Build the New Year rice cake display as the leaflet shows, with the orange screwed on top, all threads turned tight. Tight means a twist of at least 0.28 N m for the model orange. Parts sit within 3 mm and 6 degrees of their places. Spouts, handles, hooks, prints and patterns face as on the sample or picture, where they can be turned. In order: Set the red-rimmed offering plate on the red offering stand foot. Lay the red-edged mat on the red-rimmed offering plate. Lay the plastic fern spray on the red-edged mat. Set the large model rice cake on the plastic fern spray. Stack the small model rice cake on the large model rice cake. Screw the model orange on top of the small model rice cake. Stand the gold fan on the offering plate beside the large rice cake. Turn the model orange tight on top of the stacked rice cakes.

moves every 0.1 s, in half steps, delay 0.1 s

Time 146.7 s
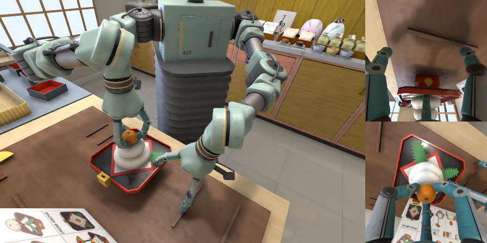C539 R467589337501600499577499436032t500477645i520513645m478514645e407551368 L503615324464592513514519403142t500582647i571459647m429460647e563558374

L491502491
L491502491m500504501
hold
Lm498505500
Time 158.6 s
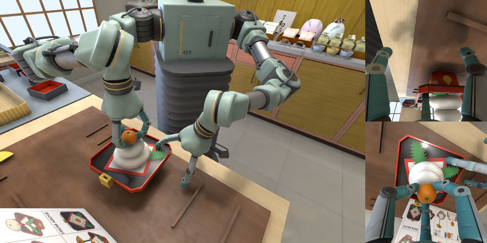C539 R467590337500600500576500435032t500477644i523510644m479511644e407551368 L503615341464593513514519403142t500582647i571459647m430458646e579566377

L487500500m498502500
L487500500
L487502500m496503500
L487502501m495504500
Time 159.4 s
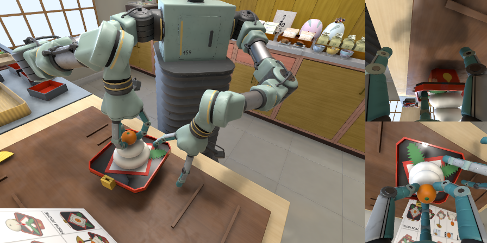C539 R466590337500600500576500435032t500477644i522511644m478511644e407551368 L500614341464592513513519403142t500582647i571459647m431457647e576565376

L496502500m495504499
Lm498503500
Lm500503501
Lm502502501
Lm504502501
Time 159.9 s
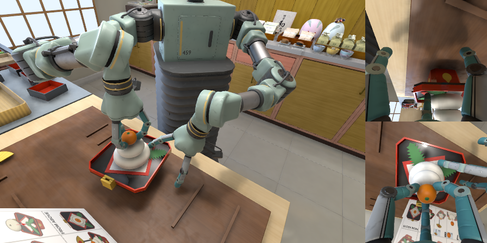C539 R467590337500600499576499435032t500477644i522511644m478511644e407551368 L499615341465593513514519403142t500582647i571459647m423460645e575565376

Lm504502501
R502524504 L505494502m505502502
R502522504 L511488504m506501502
L515482504
L518478505m506500502
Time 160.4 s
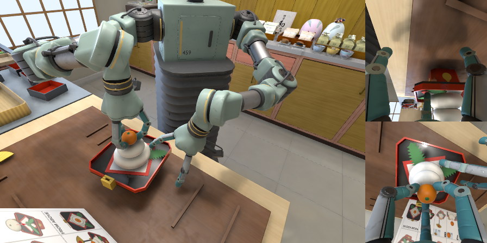C539 R467590337500600500576499435032t500477644i522511644m478511644e407551368 L499614341465593512515519403142t500582647i571459647m427461646e576565376

L523480492m502499501
L528486474m500498500
L528490445
L522492424m499499499
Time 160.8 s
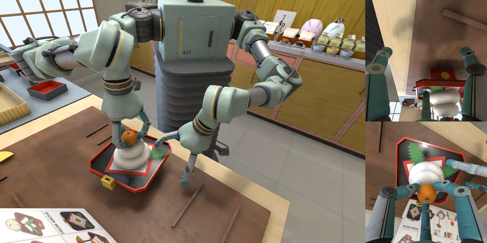C539 R467590337500600500576499435032t500477644i522511644m478511644e407551368 L503611339465593512515518403142t500582647i571459647m430460647e578563376

L505492412
L490496412
L477496422
L472500445
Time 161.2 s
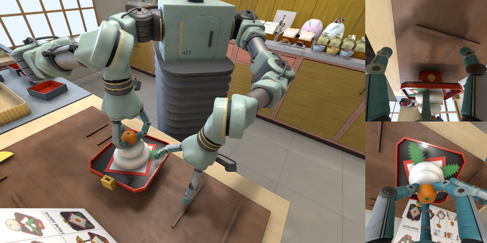C539 R467590337500600500576500435032t500477644i522511644m478511644e407551368 L504611325465593513514519403142t500582647i571459647m429459646e569557374

L471506465500500500500
L473506475
L483502482497500499500
L491498491e433480513
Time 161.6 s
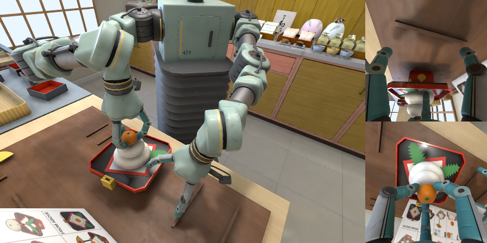C539 R467590337500600500576500435032t500477644i522511644m478511644e407551368 L499612318465593514514520403142t500582647i571459647m429459646e550552375

L502498499497498499500e484494503
hold
hold
hold
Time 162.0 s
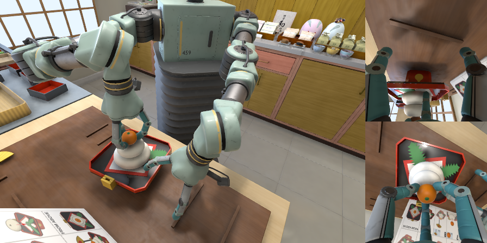C539 R467590337500600500576500435032t500477644i522511644m478511644e407551367 L498611317465593512515518403142t500582647i571459647m429459646e542550376

hold
hold
L499502507500492500500
L497504512500484500500
L497506517501478502500
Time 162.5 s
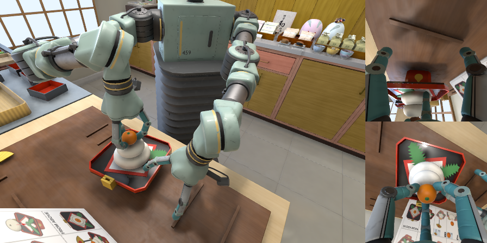C539 R467590337500600500576499435032t500477644i522511644m478511644e407551368 L497612317465593511516518403142t500582647i571459647m429459646e543550376

L499508516501480502500
L497510512501484502500
L496512506
L500512504
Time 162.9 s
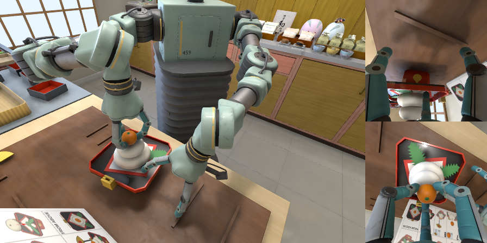C539 R467590337500600500576499435032t500477644i522511644m478511644e407551368 L497613319463593508527519405142t500582647i571459647m429459646e556553374

hold
hold
L504500505
L506500508m501500501
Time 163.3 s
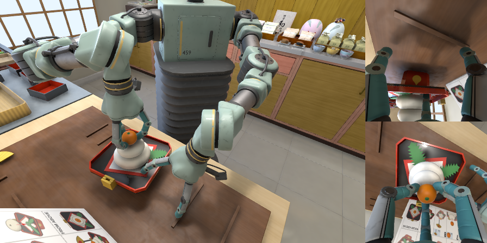C539 R467590337500600500576499435032t500477644i522511644m478511644e407551368 L497615319463593508528519406142t500582647i571459647m428459646e556554374

L510500511
L512500512
L512500512m503500502e523494498
L513500514m504501502e525496497
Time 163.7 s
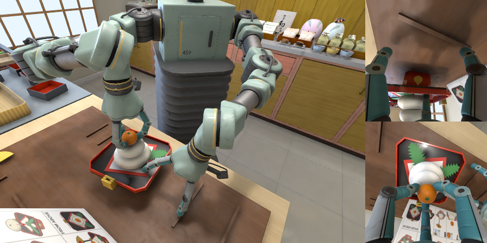C539 R467590337500600500576499435032t500477644i522511644m478511644e407551368 L498615321463593508528519406142t500582647i571459647m426458646e560555374

L513498514
L513500514m505501502
L511500515m506501502
L510500513
